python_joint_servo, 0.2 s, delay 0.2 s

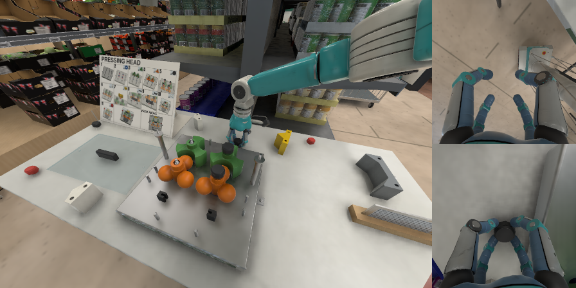R joints 51 34 -69 50 72 -64 -64, 520 -306 837, 0 0 -100, 0 100 0, 32, tips 0 -22 124, 23 0 124, 0 24 124, -23 0 124. L joints 21 96 -49 132 -106 63 0, 271 421 1014, 1 0 -100, 67 -74 1, 54, tips 0 34 123, 33 0 123, 0 -34 123, -33 0 123. Torso joints 622. Base. Head -25 42. Camera 152 -35 1223, 67 -31 -67, -42 -91 0
right.servo_j([0.886, 0.588, -1.211, 0.880, 1.260, -1.110, -1.110])
right.gripper.move(0.032)
right.move_thumb(0.000, -0.022, 0.124)
right.move_index(0.023, 0.000, 0.124)
right.move_middle(0.000, 0.024, 0.124)
right.move_ring(-0.023, 0.000, 0.124)
left.servo_j([0.366, 1.669, -0.863, 2.295, -1.849, 1.107, 0.001])
left.gripper.move(0.054)
left.move_thumb(0.000, 0.034, 0.123)
left.move_index(0.033, 0.000, 0.123)
left.move_middle(0.000, -0.034, 0.123)
left.move_ring(-0.033, 0.000, 0.123)
torso.move(0.622)
base.move(0.000, 0.000, 0.000)
head.move(-0.436, 0.731)

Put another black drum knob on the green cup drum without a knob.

right.servo_j([0.888, 0.601, -1.210, 0.905, 1.259, -1.119, -1.097])
right.gripper.move(0.014)
right.move_thumb(0.000, -0.002, 0.114)
right.move_index(-0.003, 0.000, 0.109)
right.move_middle(0.000, -0.004, 0.109)
right.move_ring(0.004, 0.000, 0.108)
left.move_thumb(0.000, 0.033, 0.123)
left.move_middle(0.000, -0.033, 0.123)
head.move(-0.434, 0.732)
